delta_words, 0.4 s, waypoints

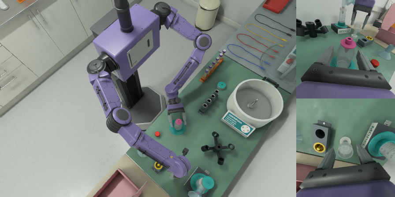R 78 1111 82, 0 100 -1, 96 0 -27, 68. L 103 1131 345, 15 25 -96, -99 0 -15, 72. Base. Camera 1202, -6 91 42, 100 7 0

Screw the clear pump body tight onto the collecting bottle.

R right 0 close 27 L right 0 close 25 B500500500
